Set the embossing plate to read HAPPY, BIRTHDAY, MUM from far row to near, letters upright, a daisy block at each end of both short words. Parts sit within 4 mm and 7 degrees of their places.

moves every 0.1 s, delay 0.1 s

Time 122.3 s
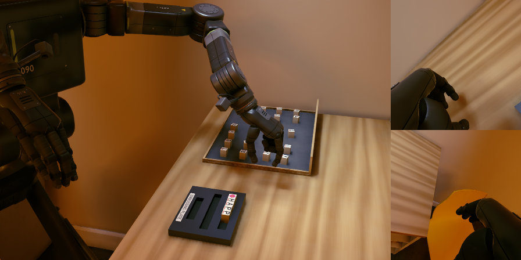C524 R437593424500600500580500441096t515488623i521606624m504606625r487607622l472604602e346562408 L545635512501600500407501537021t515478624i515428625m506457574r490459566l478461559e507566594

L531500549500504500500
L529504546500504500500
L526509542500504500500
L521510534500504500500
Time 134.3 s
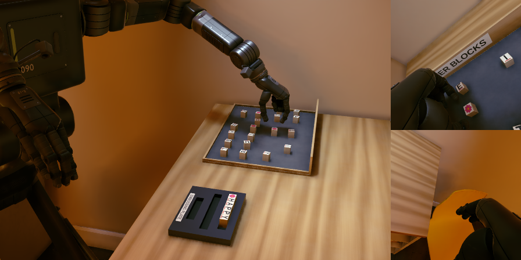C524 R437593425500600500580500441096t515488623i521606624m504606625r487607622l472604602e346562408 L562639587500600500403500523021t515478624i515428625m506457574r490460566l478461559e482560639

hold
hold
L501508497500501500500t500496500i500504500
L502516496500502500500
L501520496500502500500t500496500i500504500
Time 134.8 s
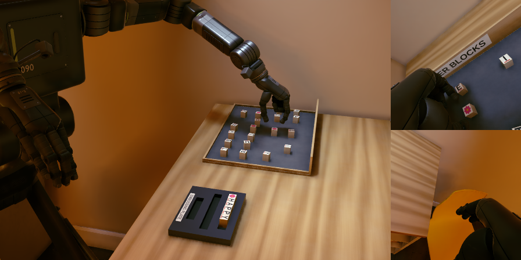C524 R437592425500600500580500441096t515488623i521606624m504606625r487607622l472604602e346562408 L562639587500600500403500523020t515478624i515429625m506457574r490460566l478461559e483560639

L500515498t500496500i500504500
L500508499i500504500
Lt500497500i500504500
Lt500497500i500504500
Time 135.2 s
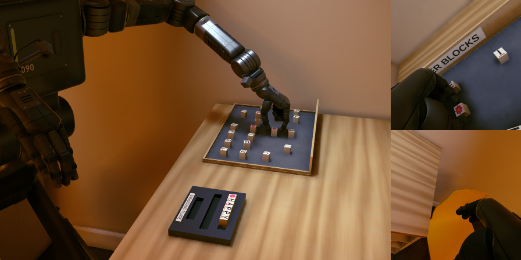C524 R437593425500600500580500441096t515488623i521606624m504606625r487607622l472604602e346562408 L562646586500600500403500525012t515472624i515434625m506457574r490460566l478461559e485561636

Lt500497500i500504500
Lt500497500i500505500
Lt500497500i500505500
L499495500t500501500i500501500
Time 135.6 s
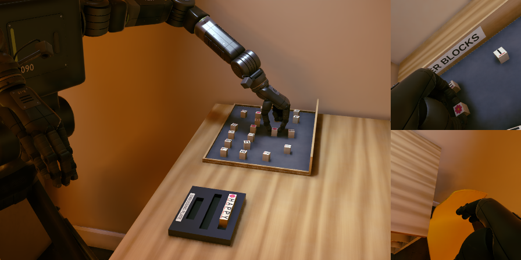C524 R437593425500600500580500441096t515488623i521606624m504606625r487607622l472604602e346562408 L562646586500600500403500525007t515469624i515438626m506457574r490460566l478461559e485561636

L499491498t500495498i501505498m500500499r500500499
L497483491t501489497i502510496m500500497r500500497l501499498
L493478482t501485496i502513496
L488476470i502512496m500500497r500500497l501499497
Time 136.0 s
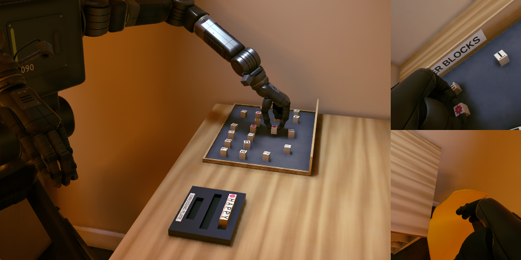C524 R437593425500600500580500441096t515488623i521606624m504606625r487607622l472604602e346562408 L562643585500600500403500525006t515469624i516440625m506457573r490460565l478461559e484561637

L485478460m500500497r500500497
L481485451500501500500i502513495m500500497l500500498
L480492446t502487496m500500497r500500497l500500498e518501481
L478497443e522501475
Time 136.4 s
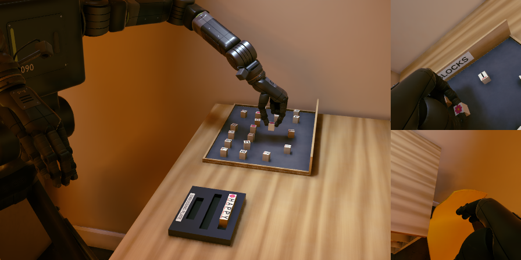C524 R437593425500600500580500441096t515488623i521606624m504606625r487607622l472604602e346562408 L557635571500600500403500525005t515468624i516440625m506456569r490460562l479460556e486561635

L479498443m500500497r500499497l500499498
L478500442
L478500442m500500497r500499497l500499498
L477499442
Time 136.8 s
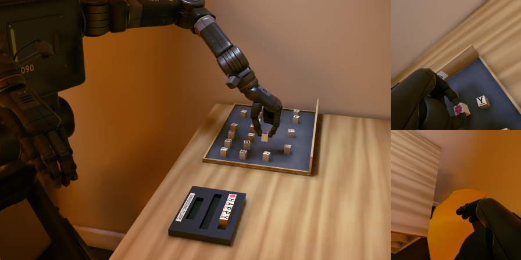C524 R437593425500600500580500441096t515488623i521606624m504606625r487607622l472604602e346562408 L549635549500600500403500525005t515468624i516440625m507456566r490459559l478459553e495562625

L477499442500501500500m500499498r500499498l500499498
L477499443e520505454
L478499443e519503449
L479498443
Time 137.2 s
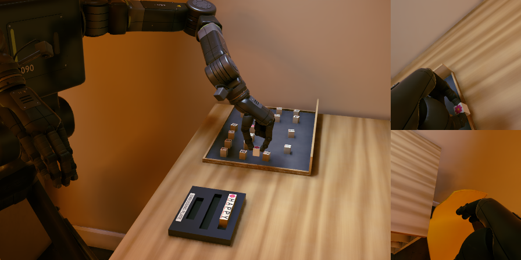C524 R437593424500600500580500441096t515488623i521606624m504606625r487607622l472604602e346562408 L540635527500600500404500526005t515468624i516440625m507455564r490458556l478458551e503565609

L478500443
L478499443
L478499444e505506444
L478499444e501505443
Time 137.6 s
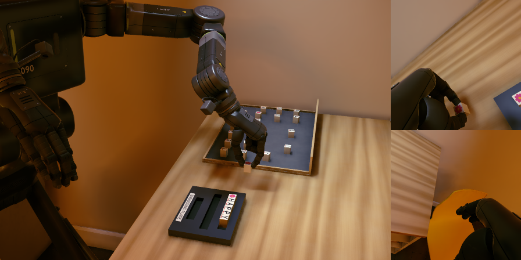C524 R437593424500600500580500441096t515488623i521606624m504606625r487607622l472604602e346562408 L532635504500600500404500526005t515468624i516440625m507455564r490458556l478458551e508567588

L478499444e498503444
L477501444500501498500
L478502445499501496500
L478503448498501493500
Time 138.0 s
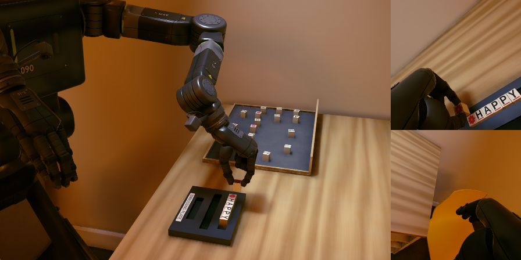C524 R437593424500600500580500441096t515488623i521606624m504606625r487607622l472604602e346562408 L523635482500600500404500527005t515468624i516440625m507455564r490458556l478458551e508569566

L479505453496500490500e483510451
L483506463496500488500e484507461
L487507473496500489500
L493504487498500493500
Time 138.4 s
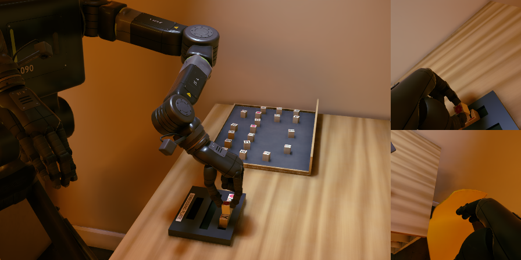C524 R437593424500600500580500441096t515488623i521606624m504606625r487607622l472604602e346562408 L516637463512599497404512527005t515468624i516440625m507455564r490458556l478458551e502573547

L497501496
L500498501499500499500
hold
hold
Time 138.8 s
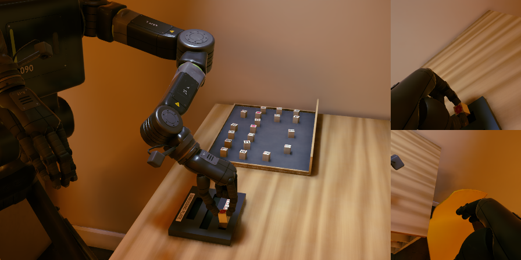C524 R437593424500600500580500441096t515488623i521606624m504606625r487607622l472604602e346562408 L514639459518598495405519527005t515468624i516440625m507455564r490458556l478458551e499574543

L499506502500499500500
L499512503
L498513503
L498509503500499500500
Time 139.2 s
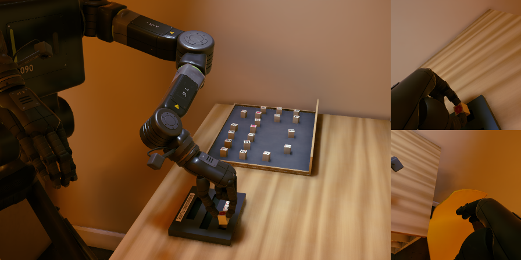C524 R437593424500600500580500441096t515488623i521606624m504606625r487607622l472604602e346562408 L514641459518598495405519526005t515468624i516440625m507455564r490458556l478458551e499576543

L497504502
L497501502
L499500501501500503500
L501501501502500506500
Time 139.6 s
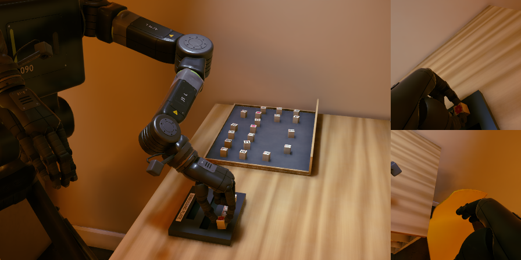C524 R437593424500600500580500441096t515488623i521606624m504606625r487607622l472604602e346562408 L513643460518598495405519525005t515468624i516440625m507455564r490458556l478458551e498577543

L503503500503500510500
L504503500503500511500
L504503500502501511500
L503502501502500508500
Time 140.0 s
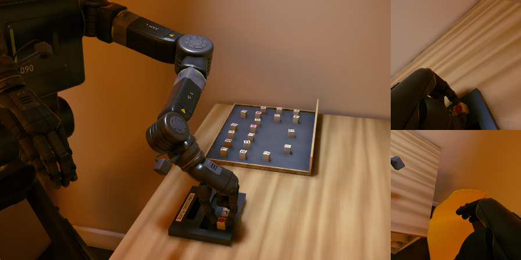C524 R437593424500600500580500441096t515488623i521606624m504606625r487607622l472604602e346562408 L514645460507600499404507525005t515468624i516440625m507455564r490458556l478458551e498577543

L502502501
hold
hold
Lt501490497i501509497m500500499r500499500
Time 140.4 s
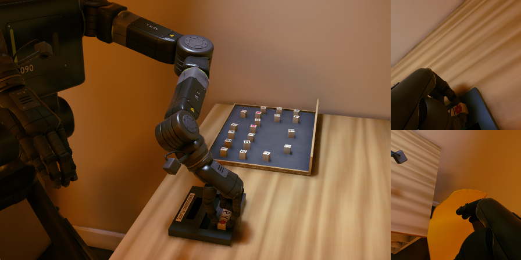C524 R437593424500600500580500441096t515488623i521606624m504606625r487607622l472604602e346562408 L515646460500600501403500525005t515468624i516440625m507455564r490458556l478458551e498578543

L500500501t500497499i500503499
Lt500501500i500499500m500500501r500501500
L499500502t500501500i500499500m500500501r500501500
L498498502t500502500i500498500
L498495502t500502500i500498500e501495500
L499488502t500506500i499494500m500500501r500500501l500501501e503490501
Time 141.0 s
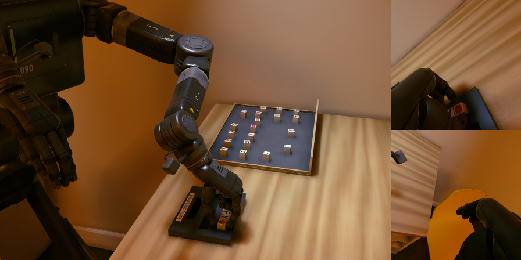C524 R437593424500600500580500441096t515488623i521606624m504606625r487607622l472604602e346562408 L514646460500600501403500525009t515470624i516438625m507455564r490458556l478458551e498578543

L499482503t500507500i499491500m500502504r500502503l500500503
L500479510500501500500t500506500m500501503r500501506l500501504
L501479518m500503505r500501504l501503504
L503482531500501501500m500500506r500500503l501502505
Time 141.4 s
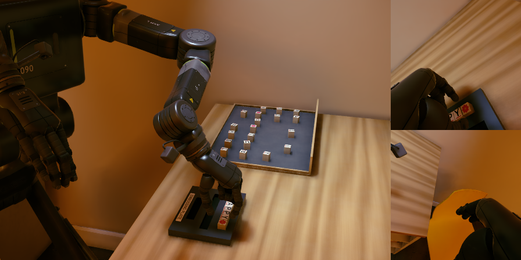C524 R437593424500600500580500441096t515488623i521606624m504606625r487607622l472604602e346562408 L514639462501600501403500526019t515477624i515429625m507457567r490460560l478459554e500574544

L504485540500501501500m500499506r500500502
L505490550500502500500r500500502e515492546
L506495555500502500500r500500502l500500502e513492552
L506499558r500500502e510493556
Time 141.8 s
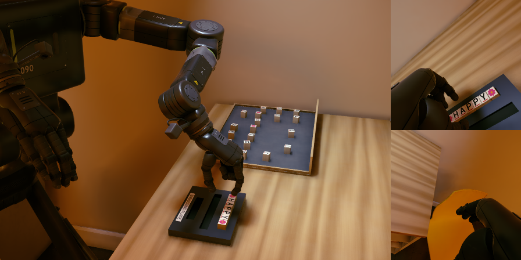C524 R437593424500600500581500441096t515488623i521606624m504606625r487607622l472604602e346562408 L516635477500600500404500528021t515478624i515428625m507456573r490460563l479461558e506571558

L506499558500501501500r500500502e506495557
L505499558500502500500e502495558
L505499558500502500500e498494559
L505500559500502500500e493494559
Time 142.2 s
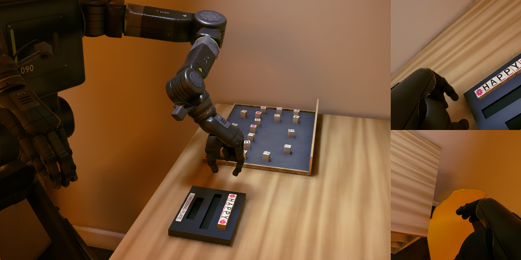C524 R437593424500600500580500441096t515488623i521606624m504606625r487607622l472604602e346562408 L518634499500600500405500530021t515478624i515428625m507456573r490460565l478461560e509568580

L505500559e489494560
L505500558500501500500e485493559
L505499558500502500500e480492558
L506499558
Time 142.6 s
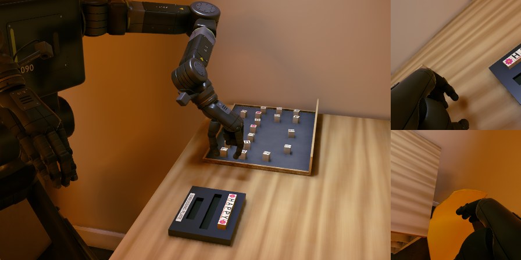C524 R437593424500600500580500441096t515488623i521606624m504606625r487607622l472604602e346562408 L520635522501600500405501532021t515478624i515428625m507456573r490460565l478461560e505566604

L505499558500502501500
L505500557
L505500557500502500500
L505505554
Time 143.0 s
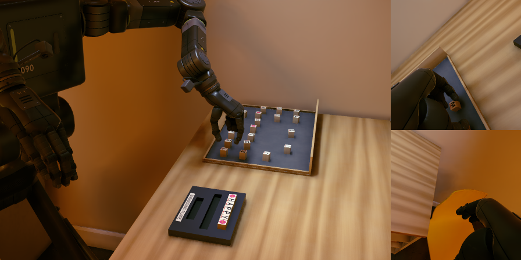C524 R437593424500600500581500441096t515488623i521606624m504606625r487607622l472604602e346562408 L522635544500600500406500534021t515478624i515428625m507456573r490460565l478461560e494563626

L504510549
L504510539500501500500
L503508528
L502504515
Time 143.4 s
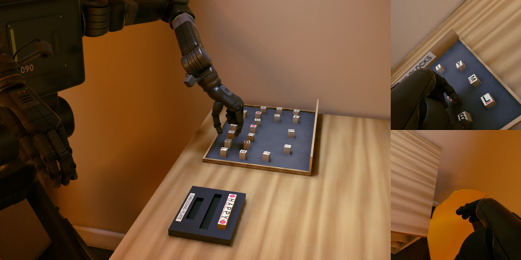C524 R436592425500600500580500441096t515488623i521606624m504606625r487607622l472604602e346562408 L524638562500600499407501536021t515478624i515428625m507456573r490460565l478461560e481560641

hold
hold
hold
L500508499501501500500t500498500i500502500
L501516499501502500500t500496500i500504500
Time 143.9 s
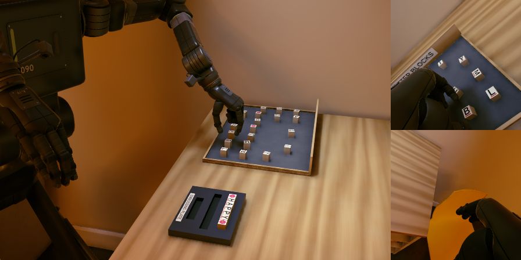C524 R437593425500600500580500441096t515488623i521606624m504606625r487607622l472604602e346562408 L524639565500600499407501536021t515478624i515428625m507456573r490460565l478461560e478559643

L501520499
L501515498t500496500i500504500m499500501
L500509499t500497500i500504500
Lt500497500i500504500
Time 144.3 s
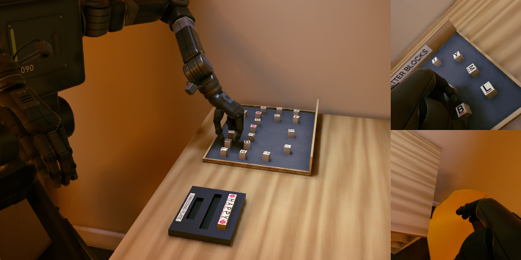C524 R437593425500600500580500441096t515488623i521606624m504606625r487607622l472604602e346562408 L525645564500600500407500537015t515474624i515432625m507456574r490460565l478461560e480560641

Lt500497500i500504500
Lt500497500i500505500
Lt500497500
Lt500497500i501505500
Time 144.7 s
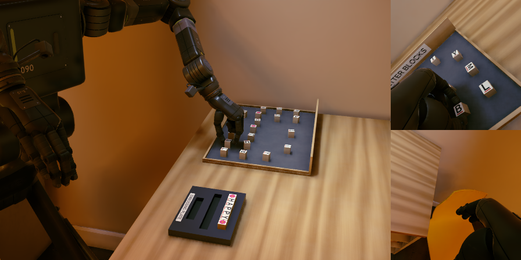C524 R437593425500600500580500441096t515488623i521606624m504606625r487607622l472604602e346562408 L524646564500600500407500537009t515470624i515436625m506456574r490460565l478461560e481561640

L500495500t500497500i501505500
L499491498i500503499
L499484491t501492498i501508497m500500498r500500498l501500498
L497479481500499500500t502487495i502512495m500500497r500500497
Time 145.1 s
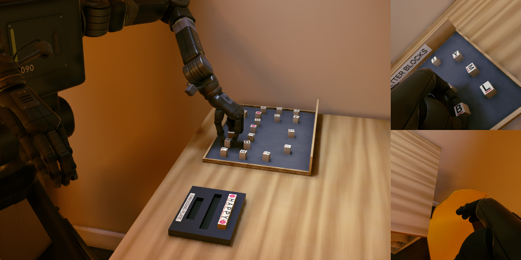C524 R437593425500600500580500441096t515488623i521606624m504606625r487607622l472604602e346562408 L524645564500600500407500537007t515469625i516439626m506456574r490460565l478461560e480560641

L496475468500498500500t502486495l501500497
L493478458500498501500t501485496i502513496m500500497r500500497l501500497
L493485448500498500500t501486496m500500497r500500497e535505462
L492492442500498500500m500500497l500500498
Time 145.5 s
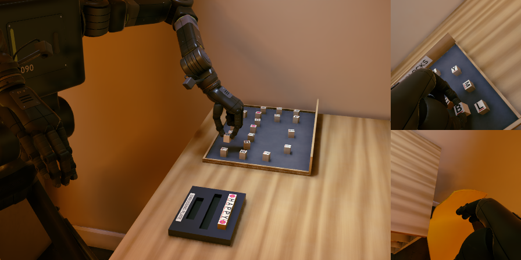C524 R436592425500600500580500441096t515488623i521606624m504606625r487607622l472604602e346562408 L523637554500600500407500536005t515468624i516440625m506456571r491460562l479461557e485561636

L491497439500497500500i502514495m500500497r500500497l500500498
L491499440
L490500440500498500500m500500497r499499497l500499498
L491499440500498499500e524508436
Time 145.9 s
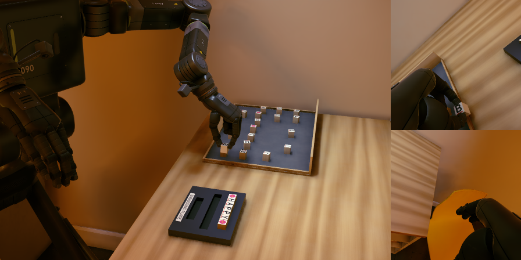C524 R437593424500600500580500441096t515488623i521606624m504606625r487607622l472604602e346562408 L520635531500600500405500533005t515468624i516440625m506456568r491460559l479461554e500564616

L490501440500497498500m500500497l500499498e519508434
L490502440499498496500e513509434
L489505444498498493500m500500497r500498499l500499499e507513439
L490506449496498490500e502515444
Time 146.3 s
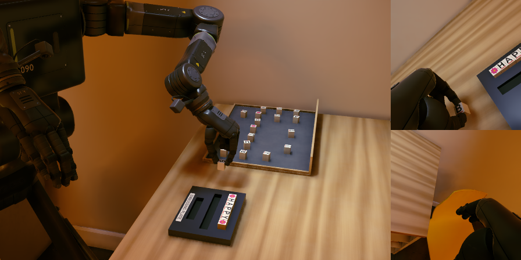C524 R437593424500600500580500441096t515488623i521606624m504606625r487607622l472604602e346562408 L516636508502600500405502530005t515468624i516440625m506456565r490459557l478459552e508568591

L491507461496498489500e498515455
L493506471496499489500e496513465
L496503485
L498501495499500496500
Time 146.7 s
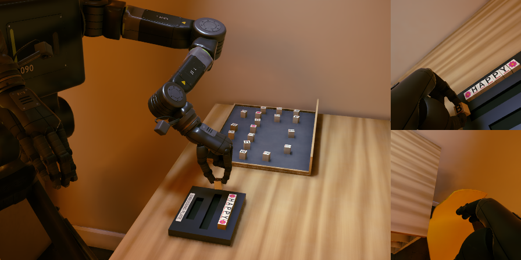C524 R437593424500600500580500441096t515488623i521606624m504606625r487607622l472604602e346562408 L513638491515599496405516527005t515468624i516440625m506456563r490458556l478459552e507573572

L500499501
hold
L500499501499500500500
L500499501
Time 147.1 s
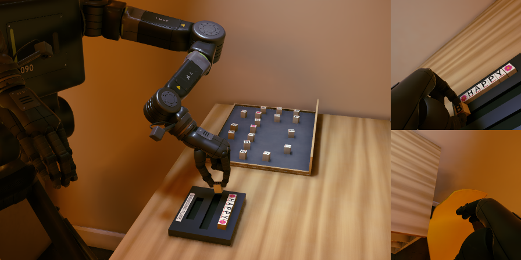C524 R437593424500600500580500441096t515488623i521606624m504606625r487607622l472604602e346562408 L513639489519598495406519527005t515468624i516440625m506456563r490458556l478459552e507574570

hold
L499502502500499500500
L498508504500497498500
L497511504500497498500
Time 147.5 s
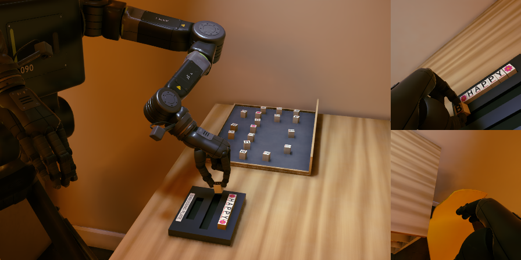C524 R437593424500600500580500441096t515488623i521606624m504606625r487607622l472604602e346562408 L513639489518598495406519526005t515468624i516440625m506456563r490458556l478459552e507574570

L498511504500498498500
L498506503
L497503503
L498501502500500502500
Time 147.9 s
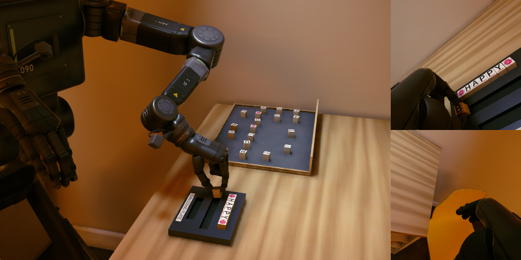C524 R437593424500600500580500441096t515488623i521606624m504606625r487607622l472604602e346562408 L512643490521598495405521524005t515468624i516440625m506456563r490458556l478459552e506577569

L500501501501500504500
L502502501502500508500
L504503501503500511500
L504503501503500512500
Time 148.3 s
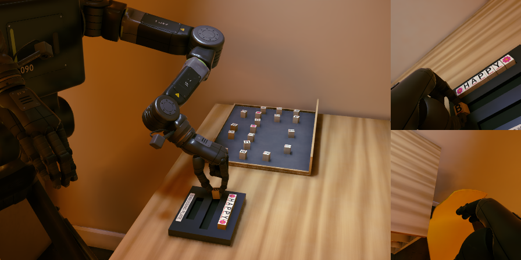C524 R437593424500600500580500441096t515488623i521606624m504606625r487607622l472604602e346562408 L512644490516599497404517524005t515468624i516440625m506456563r490458556l478459552e506577570

L503503501502500509500e501496501
L502501501501500506500
L501501501
hold
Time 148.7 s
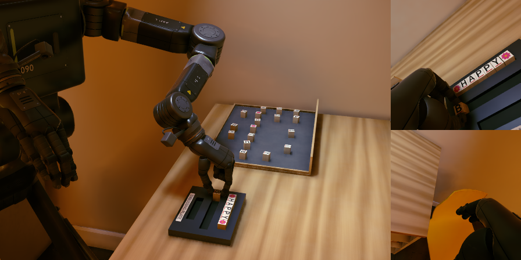C524 R437593424500600500580500441096t515488623i521606624m504606625r487607622l472604602e346562408 L513646490503600500403503524005t515468624i516440625m506456563r490458556l478459552e507576571

hold
Lt503487496m500499500r500499499l500499499
hold
L500499502
L500500503
